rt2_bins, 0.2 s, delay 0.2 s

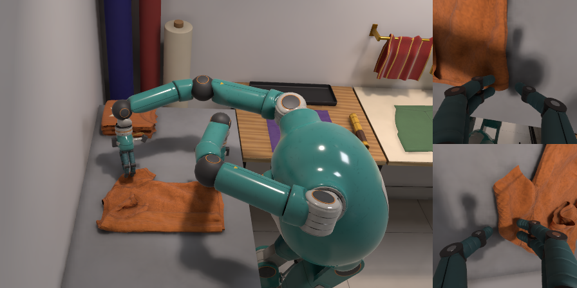R 643 -200 35, -7 30 -95, -35 89 30, 40, tips 0 -29 145, 12 28 147, -12 28 147. L 321 -173 39, 1 13 -99, 1 -99 -13, 33, tips 0 26 146, 12 -25 146, -12 -24 147. Base. Camera 484 1099 1290, -9 -76 -65, -100 5 9

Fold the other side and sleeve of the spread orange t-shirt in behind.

0 128 129 124 128 128 128 174 128 128 128 128 128 128 128 128 128 128 129 123 128 128 128 189 128 128 128 128 128 128 128 128 128 128 128 128
